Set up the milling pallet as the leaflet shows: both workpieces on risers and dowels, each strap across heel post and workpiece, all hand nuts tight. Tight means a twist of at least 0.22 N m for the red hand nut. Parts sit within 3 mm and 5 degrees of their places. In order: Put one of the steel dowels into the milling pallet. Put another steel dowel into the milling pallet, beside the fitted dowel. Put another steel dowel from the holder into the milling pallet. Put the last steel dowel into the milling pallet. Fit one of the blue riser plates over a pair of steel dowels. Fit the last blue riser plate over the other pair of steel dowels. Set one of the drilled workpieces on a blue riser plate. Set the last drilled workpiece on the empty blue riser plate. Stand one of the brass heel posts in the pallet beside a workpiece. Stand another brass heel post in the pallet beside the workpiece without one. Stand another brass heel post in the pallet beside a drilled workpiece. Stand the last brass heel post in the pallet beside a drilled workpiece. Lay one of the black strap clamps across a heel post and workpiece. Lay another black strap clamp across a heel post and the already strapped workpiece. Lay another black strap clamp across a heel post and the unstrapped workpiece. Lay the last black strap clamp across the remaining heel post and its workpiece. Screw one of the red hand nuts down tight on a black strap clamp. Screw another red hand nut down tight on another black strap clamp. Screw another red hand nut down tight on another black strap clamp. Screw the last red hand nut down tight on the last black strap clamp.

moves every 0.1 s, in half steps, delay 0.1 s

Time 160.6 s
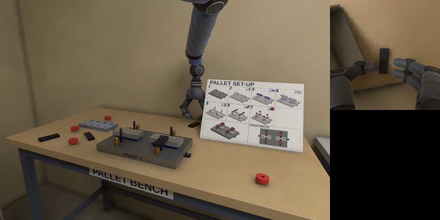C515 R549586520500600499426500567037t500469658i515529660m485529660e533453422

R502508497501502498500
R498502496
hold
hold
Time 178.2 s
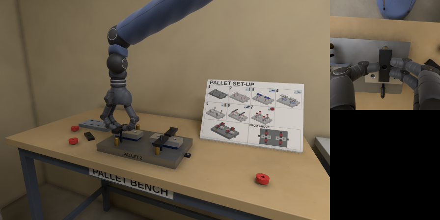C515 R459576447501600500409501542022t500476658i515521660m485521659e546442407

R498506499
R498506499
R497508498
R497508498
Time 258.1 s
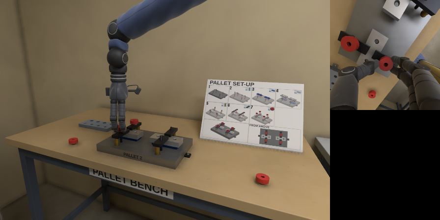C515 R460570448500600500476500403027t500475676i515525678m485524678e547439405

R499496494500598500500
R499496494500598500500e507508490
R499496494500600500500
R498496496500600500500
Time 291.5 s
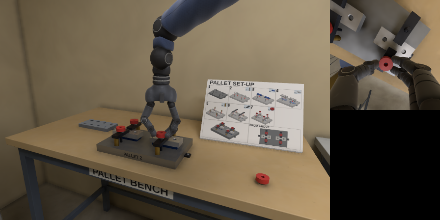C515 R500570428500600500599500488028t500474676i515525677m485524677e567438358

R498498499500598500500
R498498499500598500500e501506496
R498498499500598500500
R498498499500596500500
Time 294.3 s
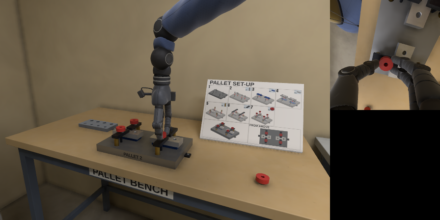C515 R500570428500600500546500589028t500475676i515525678m485525678e568443355

R497498498500534500500t500499500i500501500m500501500
R496498499500512500500t500498500i500501500m500501500
Rt500497500i500502500m500503500
Rt500496500i500503500m500503500
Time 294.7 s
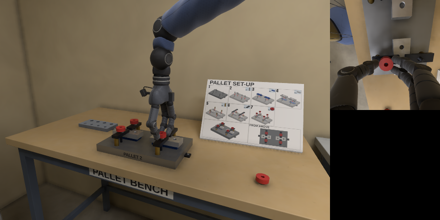C515 R500570428500600500554500584032t500472676i515527678m485527678e568442356

hold
R498496499500498500500
R499496497500468500500t500499500m500501500
R499496497500428500500t500499500m500501500
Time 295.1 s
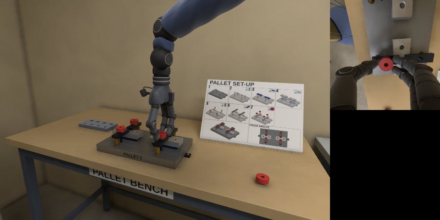C515 R500570428500600500546500589038t500469676i515530678m485529678e568442356

R499498497500406500500m500501500
R498498499500402500500e501496498
R498496499500404500500
R498496499501406498500i500501500
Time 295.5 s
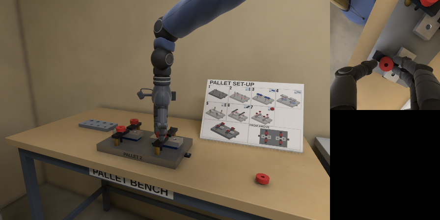C515 R501570427500600500479500598039t500469676i515530678m485530678e568441356

R498496499501406498500
R500496500500404500500e501496498
R500498500500402500500
R499498502500400500500
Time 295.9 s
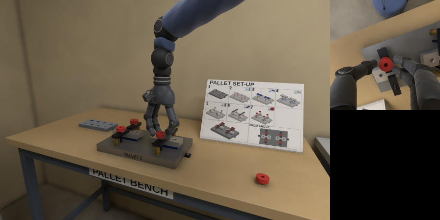C515 R501570428500600500415500553039t500469676i515531678m485530678e568441356

R498498499501400498500e502496501
R498496499501402498500
R497496498500402500500
R497498498500400500500
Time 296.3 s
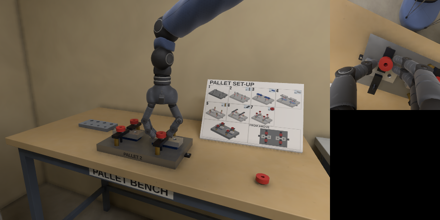C515 R501570428500600500400500492039t500469676i515531678m485530678e567440356

R497496501501400498500e500498500
R497496501501402498500
R496496502500402500500
R497498498500400500500e501500498
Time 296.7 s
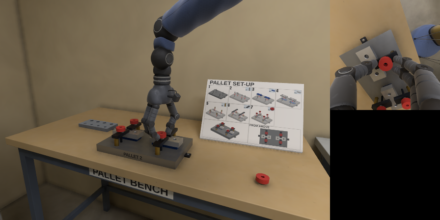C515 R501570428500600500431500428039t500469676i515531678m485530678e567440357

R497498498500400500500
R496496499501400498500
R496498499501400498500e499494502
R497498498500402500500
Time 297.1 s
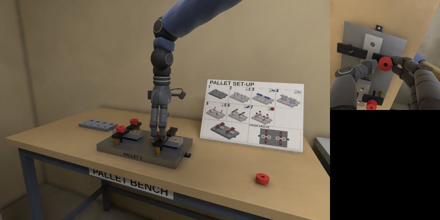C515 R501570428500600500507500400039t500469676i515531678m485530678e567439358

R495496497500402500500
R495496497500402500500
R497496498500400500500e502498494
R497496498500400500500
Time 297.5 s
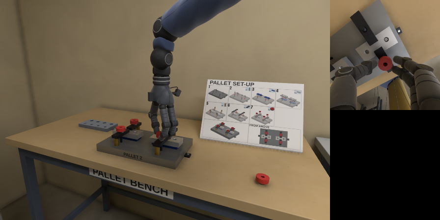C515 R500570428500600500571500430039t500469676i515531678m485530678e567439358

R497496498500400500500e500494500
R495498497500402500500
R497498498502402501500t500502500i500498500m500497500
R498498496502400501500t500504500i500495500m500495500e501500491
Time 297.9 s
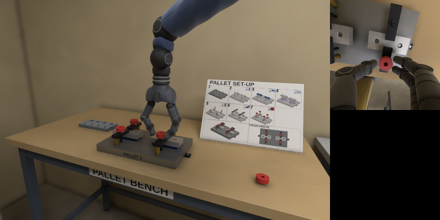C515 R500570428500600500599500486039t500469676i515531678m485530678e567438358

R498496496501400498500t500504500m500495500
R497496498501420498500t500504500i500495500m500495500
R497496498500458500500t500504500i500495500m500499500
Rt500501499i500498499m500498499
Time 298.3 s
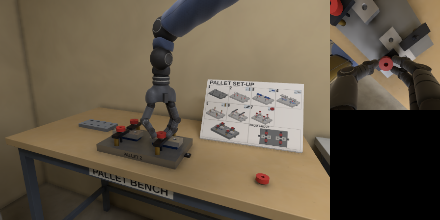C515 R500570428500600500591500541030t500473677i515527679m485526678e567438358

Rt500507498i500494498m500493498
Rt500513495i500489496m500489496
R497496498500518500500t500510497i500491497m500491497
R498496499500556500500t500510496i500490497m500490497e501500496
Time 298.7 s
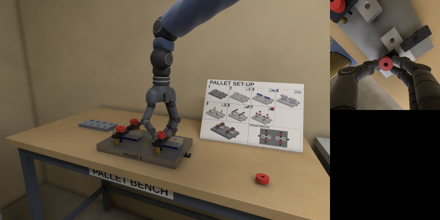C515 R500570428500600500593500536028t500474676i515526678m485525678e567438358

R497496501500586500500t500510497
R497496501500598500500t500512496i500490497m500490497
R497496501500598500500t500514496i500489497m500489497
R498496499500598500500t500515495i500488497m500488497e499502497
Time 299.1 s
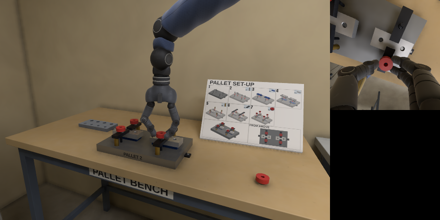C515 R500570428500600500596500471028t500474676i515525678m485524678e567439358

R498496499500600500500
R498496499500600500500m500488496
R498496499500598500500i500488496e501504496
R498496499500598500500
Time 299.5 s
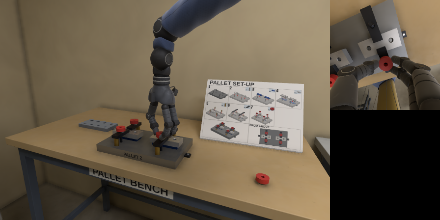C515 R500570428500600500552500414028t500474676i515525678m485523678e567439358

R499496497500598500500
R499496497500600500500e501504496
R499496497500600500500
R499496497500598500500
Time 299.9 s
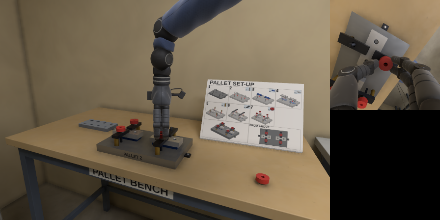C515 R501570429500600500482500402028t500474676i515525678m485523678e567439357

R501496496500598500500e501502496
R501496496498598499500
R499496494498598499500
R499496494500600500500
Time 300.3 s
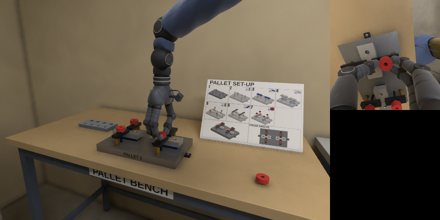C515 R501570429500600500421500438028t500474676i515525678m485523678e567440357

R499496494500600500500e503504492
R499496494500598500500
R497496493500598500500
R497496493499598502500e503502492
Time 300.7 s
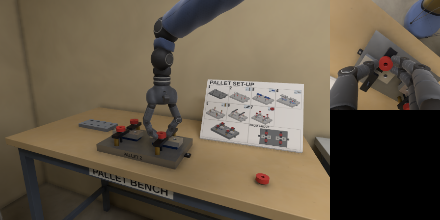C515 R501570428501600500400500506028t500474676i515525678m485523678e567441356

R497496493499598502500
R497496493500600500500
R496496495500600500500e501504496
R494496494500598500500
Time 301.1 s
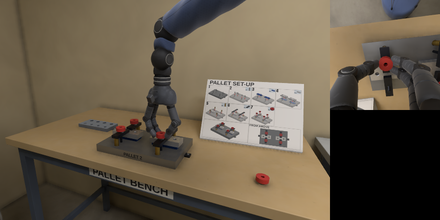C515 R501570428500600500436500577028t500474676i515525678m485524678e568441356

R494496494500598500500
R493496496499598502500
R495496497499598502500e503498495
R495496497500598500500
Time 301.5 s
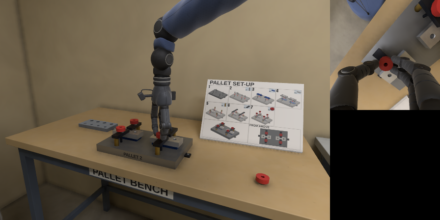C515 R501570428500600500494500600028t500474676i515525678m485524678e568442356

R494496498500600500500
R494496498500588500500t500510497i500492498m500492498
R495496497500556500500t500502500i500498500m500498500
R495496497500524500500t500499500i500501500m500501500e503496495
